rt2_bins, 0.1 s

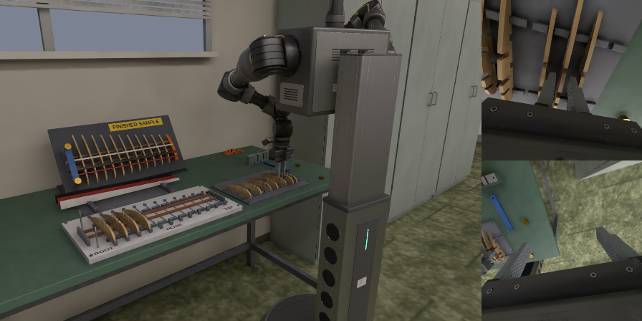R 492 -387 1138, 0 0 -100, 13 -99 0, 110. L 305 6 860, 0 0 -100, 14 -99 0, 21. Base. Camera -877 934 1383, 82 -50 -29, -52 -85 0

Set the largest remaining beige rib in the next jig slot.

0 128 128 128 128 128 128 0 128 128 128 128 128 128 255 128 128 128
